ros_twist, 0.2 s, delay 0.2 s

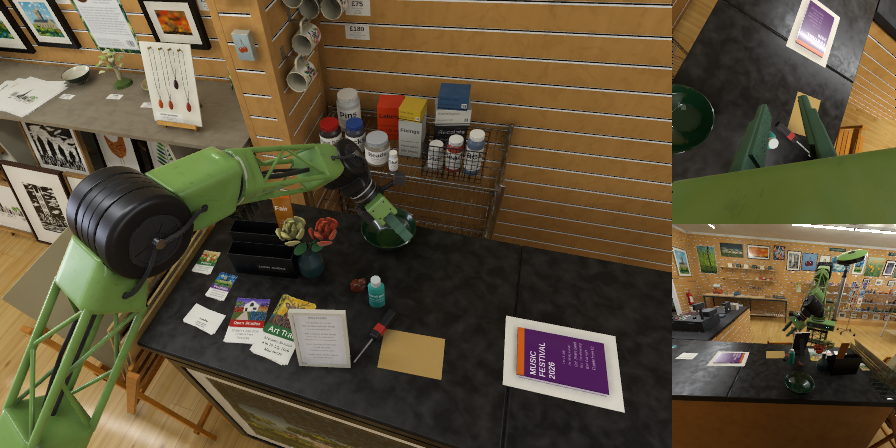R 1057 -61 271, 24 -57 -78, -44 -78 44, 36. Camera 537 -459 1077, 41 52 -75, 69 -71 -11

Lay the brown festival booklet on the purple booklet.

twist: {linear: {x: -0.060, y: 0.277, z: 0.012}, angular: {x: 0.52, y: -0.02, z: -0.48}}
gripper: {position: 0.036}
